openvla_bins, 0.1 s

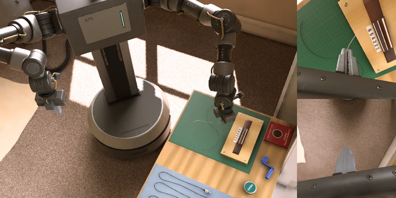R -373 48 1544, 10 54 84, 99 -2 -10, 0. L 338 98 1667, 14 55 82, 32 76 -56, 1. Camera 2315, -10 -54 -84

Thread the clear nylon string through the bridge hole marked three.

128 128 128 128 128 128 1 128 130 127 127 127 142 13
